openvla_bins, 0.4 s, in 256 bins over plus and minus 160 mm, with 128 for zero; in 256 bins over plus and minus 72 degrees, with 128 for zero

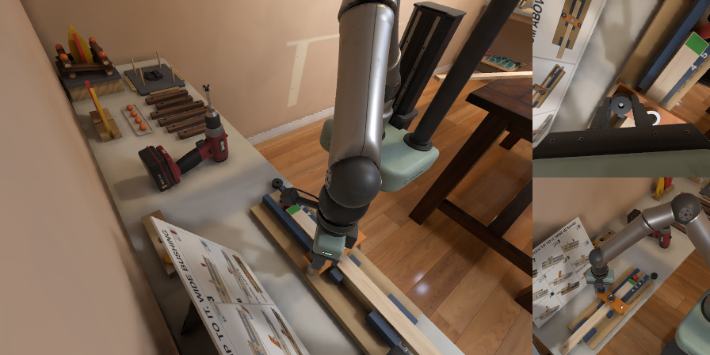R 108 161 549, -8 70 71, 30 -67 68, 32. Base. Camera 588, 8 -70 -71

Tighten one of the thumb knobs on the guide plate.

128 128 128 121 187 189 53 128 128 128
